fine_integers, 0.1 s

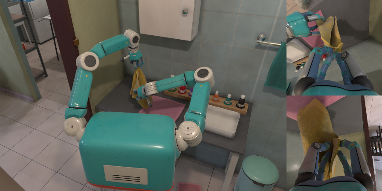R 483 29 161, 60 47 -65, -8 84 54, 22, tips 0 -17 124, 20 0 123, 0 19 124, -20 0 123. L 528 38 342, 24 -6 -97, 3 100 -5, 0, tips 0 -1 120, 13 0 121, 0 -8 117, -7 0 121. Base. Camera -689 -180 1020, 80 12 -59, 13 -99 -3
48268,2937,16115,1376,23886,7322,2216,0,-1702,12359,2048,0,12316,0,1854,12358,-1993,0,12344,52847,3772,34224,323,28958,-845,0,0,-141,12036,1282,0,12128,0,-820,11696,-747,0,12137,0,0,0

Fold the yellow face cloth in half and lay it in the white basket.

48270,2938,16122,1377,23884,7322,1162,0,-1102,12359,1548,0,12316,0,1254,12358,-1393,0,12344,52844,3771,34236,322,28955,-846,0,0,-1877,10646,-1446,0,10154,0,785,10700,1996,0,9966,-1,0,0
